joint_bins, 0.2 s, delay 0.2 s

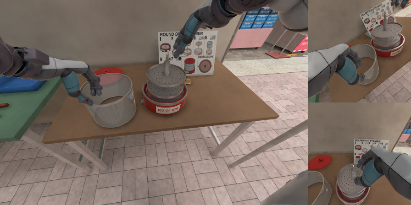R joints -13 104 72 138 70 -80 108, 620 -276 322, 29 35 -89, 80 -59 4, 37, tips 21 29 154, 33 87 154, 9 86 154. L joints 99 46 -46 132 69 -88 50, 606 66 213, -8 -15 -99, -89 45 0, 28, tips 22 -33 152, 33 -81 153, 9 -82 153. Torso joints 280. Base. Camera 251 -30 489, 64 -25 -72, -37 -93 0

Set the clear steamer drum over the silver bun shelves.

121 148 124 118 123 138 138 78 128 128 128 128 128 128 128 128 128 128 128 128 128 128 128 128 78 128 128 128 128 128 128 128 128 128 128 128 128 128
